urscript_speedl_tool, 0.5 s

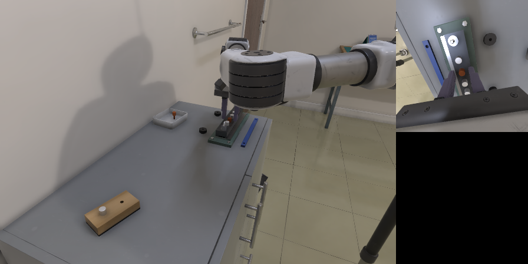R 122 358 779, 0 100 0, -92 0 39, 30. Base. Camera 419, 2 48 88, 100 -3 0

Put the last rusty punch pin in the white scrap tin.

speedl(in_tool([0.001, 0.000, 0.008, 0.00, 0.00, 0.00]), a=5)
rq_move(254)
set_base([0.000, 0.000, 0.000])
